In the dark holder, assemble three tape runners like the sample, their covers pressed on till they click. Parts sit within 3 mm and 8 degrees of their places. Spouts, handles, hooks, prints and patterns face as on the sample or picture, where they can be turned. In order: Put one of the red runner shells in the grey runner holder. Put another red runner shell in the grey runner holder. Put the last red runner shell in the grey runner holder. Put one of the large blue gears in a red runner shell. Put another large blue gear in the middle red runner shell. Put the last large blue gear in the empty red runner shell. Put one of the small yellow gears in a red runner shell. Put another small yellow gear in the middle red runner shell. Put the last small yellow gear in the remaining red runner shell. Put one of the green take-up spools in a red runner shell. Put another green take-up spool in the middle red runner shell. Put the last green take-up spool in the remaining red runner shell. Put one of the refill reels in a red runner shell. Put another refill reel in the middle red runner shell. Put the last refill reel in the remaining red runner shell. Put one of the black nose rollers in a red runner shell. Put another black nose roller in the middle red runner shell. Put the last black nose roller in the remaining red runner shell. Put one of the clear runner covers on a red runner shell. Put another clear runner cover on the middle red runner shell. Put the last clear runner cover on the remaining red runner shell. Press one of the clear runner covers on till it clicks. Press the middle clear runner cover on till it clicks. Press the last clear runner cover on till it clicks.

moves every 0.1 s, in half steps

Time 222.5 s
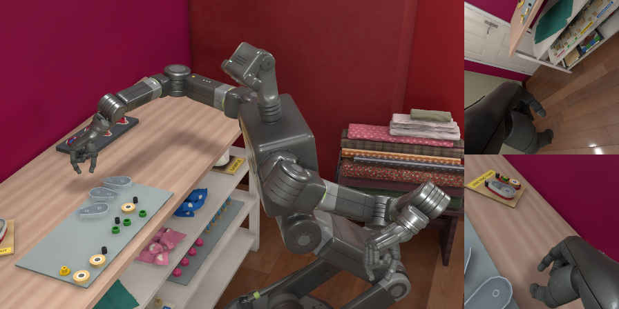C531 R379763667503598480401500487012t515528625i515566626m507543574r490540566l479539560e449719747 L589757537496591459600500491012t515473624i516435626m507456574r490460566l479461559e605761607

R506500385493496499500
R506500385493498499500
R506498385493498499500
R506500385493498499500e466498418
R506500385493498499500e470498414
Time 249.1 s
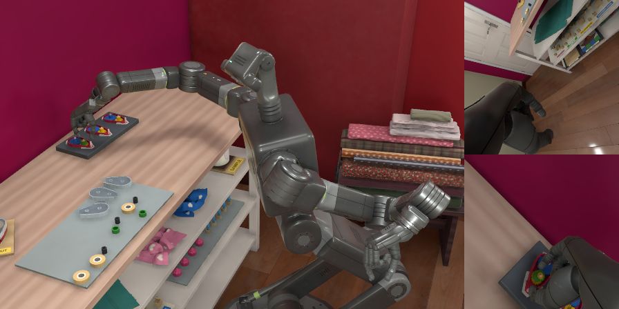C531 R368763728500600500402500520018t515524624i515570626m506544570r490541563l479539558e461721760 L589757537496591459600500491012t515473624i516435626m507456574r490460566l479461559e605761607

R559498408500496500500m500500502r500500502
R563500403499494499500m500500502r500500502l500500501
R564500399m500500502e494496495
R562500397501496499500m500500502r500499501e487494488
R562500397501496499500m500500502r500499501e481492483
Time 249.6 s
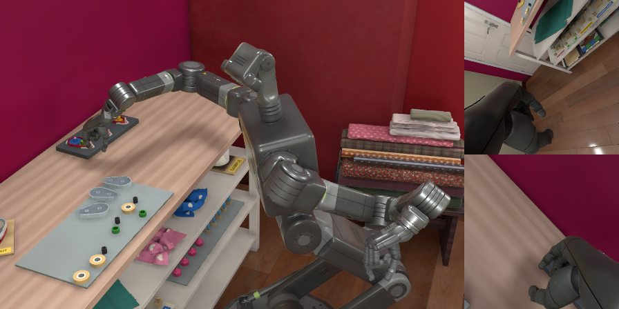C531 R384763703499600500401499516018t515524624i515570626m506543573r490541565l478539560e460721759 L589757537496591459600500491012t515473624i516435626m507456574r490460566l479461559e605761607

R564500399500494497500e475494474
R564500399499494499500e470494468
R564498399e465494461
R564500399501496499500e459494453
R562500400501496499500e456492444
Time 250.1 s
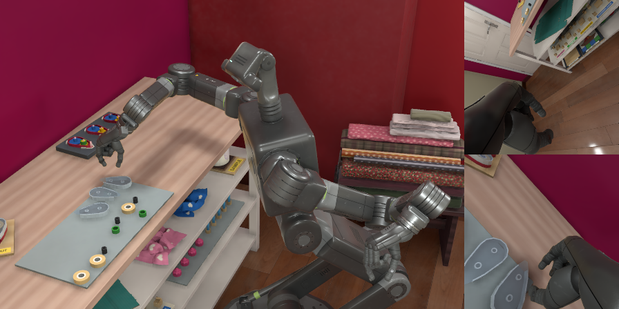C531 R400763677500600500401500512018t515524624i515570626m506543574r490540566l478539560e452720751 L589757537496591459600500491012t515473624i516435626m507456574r490460566l479461559e605761607

R562500397500494500500e454492435
R562498400e455492427
R562500400500496497500e454494419
R562502400500496497500e457494410
R562508400501494499500e459500405
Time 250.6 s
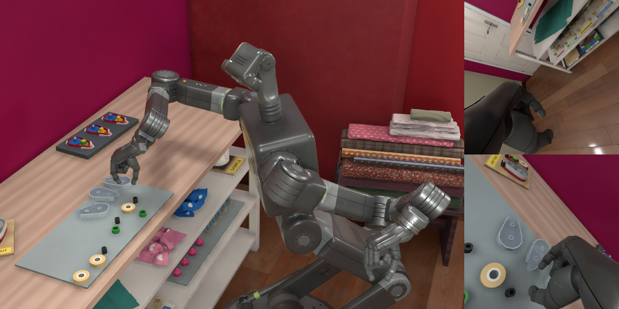C531 R416763652500600500400500509018t515524624i515570626m506543574r490540566l478539560e440718731 L589757537496591459600500491012t515473624i516435626m507456574r490460566l479461559e605761607

R562512400500494500500e466500397
R557520409e473496404
R547522424499496499500e484480419
R534522447e492484437
R518518471500498500500
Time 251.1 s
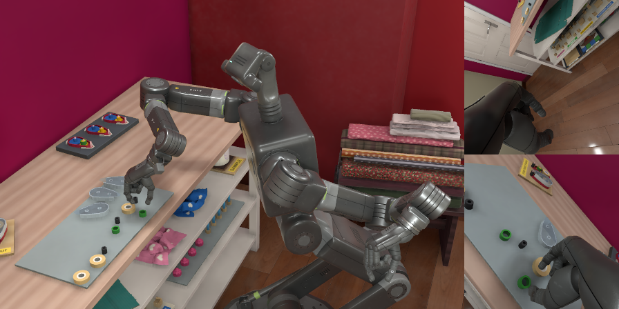C531 R429768632500600500400500505018t515524624i515570626m506543574r490540566l478539560e434715709 L589757537496591459600500491012t515473624i516435626m507456574r490460566l479461559e605761607

R506512487500498500500
hold
hold
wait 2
R497500503
R497500506
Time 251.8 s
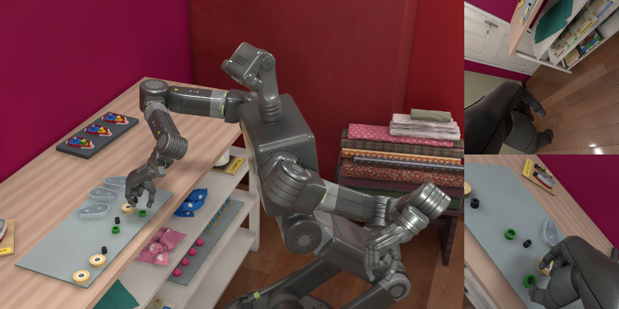C531 R429769631500600500400500504018t515524624i515570626m506543574r490540566l478539560e434716707 L589757537496591459600500491012t515473624i516435626m507456574r490460566l479461559e605761607

hold
hold
hold
R497506500
R497514500
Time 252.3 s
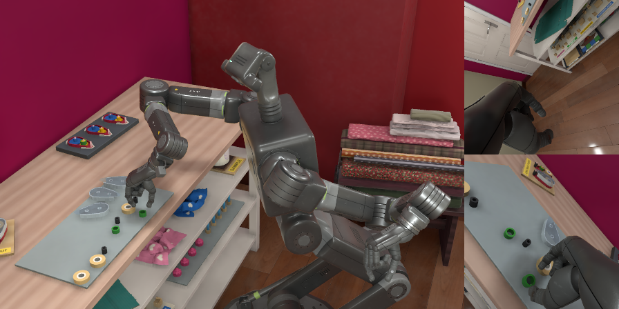C531 R429770632500600500400500504018t515524624i515570626m506543574r490540566l478539560e434716707 L589757537496591459600500491012t515473624i516435626m507456574r490460566l479461559e605761607

R499522501
R500526500
R500526500
R499522501
R499516501
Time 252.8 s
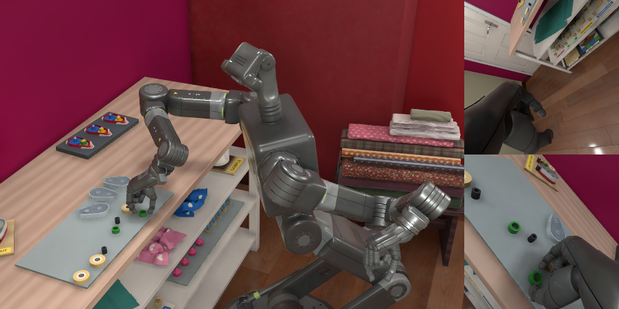C531 R430776632500600500400500504018t515524624i515570626m506543574r490540566l478539560e434720707 L589757537496591459600500491012t515473624i516435626m507456574r490460566l479461559e605761607

R497508500
R497504500
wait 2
Rt499502500i500496500
Rt499505500i500494500
Ri500493500
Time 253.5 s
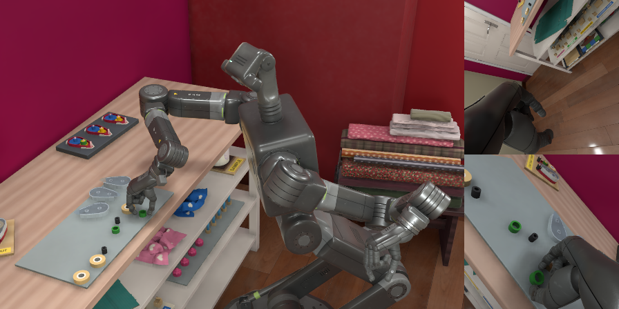C531 R429776632500600500400500504015t515526624i515568626m506543574r490540566l478539560e434721707 L589757537496591459600500491012t515473624i516435626m507456574r490460566l479461559e605761607

Rt500504500i501492499
Rt500504500i501492499
Rt500501500
Rt501503499i501494498l501500499
Rt501505499i501493498m500500497r500500497l501500497
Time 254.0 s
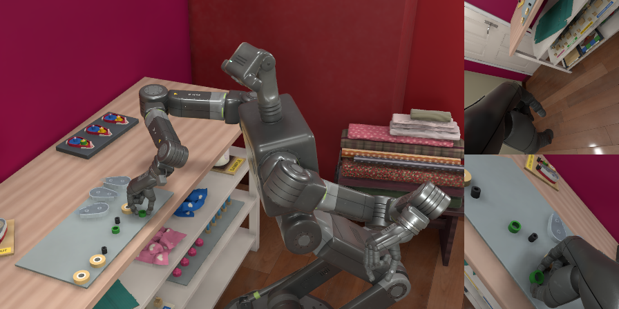C531 R429776632500600500400500504010t515528624i515563626m506543574r490540566l479539559e434721707 L589757537496591459600500491012t515473624i516435626m507456574r490460566l479461559e605761607

R499500501t501507498i501493498
R499490501m500500497r500500497l501500497
R499478501m500500497r500500497
R497464503m500500497l500501498
R493454510
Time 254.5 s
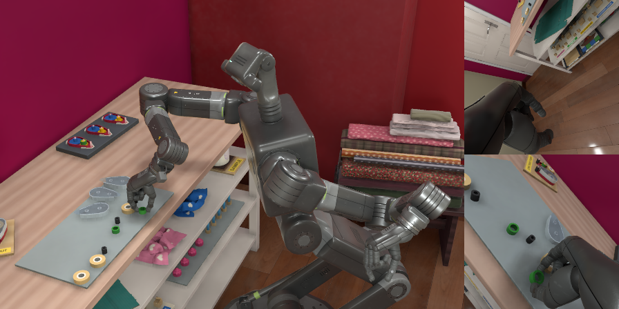C531 R430773632500600500400500504009t515529624i516562625m506544569r490540561l479539555e434719707 L589757537496591459600500491012t515473624i516435626m507456574r490460566l479461559e605761607

R484452526500502500500m500500497r500501498l500501499e506468532
R476454545500504500500e510470552
R467470570e517482577
R460484590500504497500e525496598
R453494600e534502609
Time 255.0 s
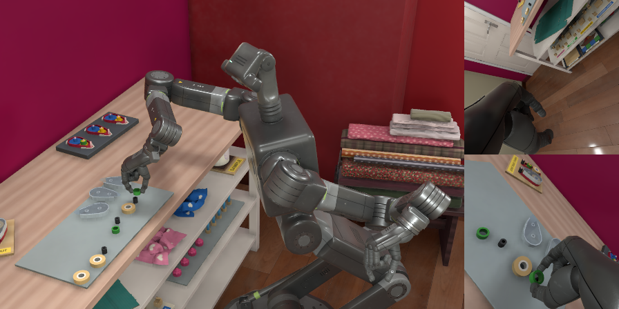C531 R424764645500600500400500507009t515529624i516562625m507544566r490541560l479540554e437714722 L589757537496591459600500491012t515473624i516435626m507456574r490460566l479461559e605761607

R453496603500504500500
R453498603
R455500602500504500500
R452500602500504500500
R453500600500504500500e560508580
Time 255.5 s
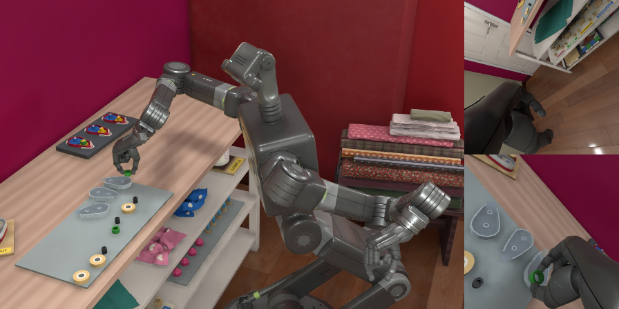C531 R412763672500600500400500510009t515529624i516562625m507544566r490541559l479540554e450717748 L589757537496591459600500491012t515473624i516435626m507456574r490460566l479461559e605761607

R453500600501504501500e559506569
R453500600501504501500e559506561
R453500600500504500500e558508555
R453500600500504500500e555508547
R453500600500504500500
